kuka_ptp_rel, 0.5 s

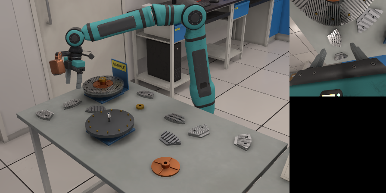R joints 47 3 98 8 69 -39, 541 -463 112, 22 -4 -97, 17 99 0, 78. Camera 1467 632 753, -72 -52 -46, -57 82 -4

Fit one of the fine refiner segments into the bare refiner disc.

PTP_REL {A1 0.28, A2 1.38, A3 2.28, A4 0.88, A5 -4.37, A6 -0.48}
